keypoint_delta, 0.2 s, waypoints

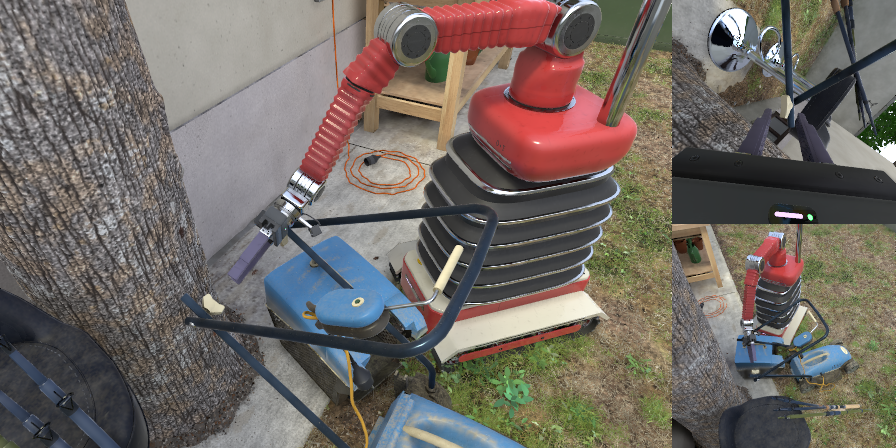R -241 737 687, -57 38 -73, 11 -84 -53, 44. Camera 1348, -1 65 76, 100 2 0

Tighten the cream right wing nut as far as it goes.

R498501497499500499499500499
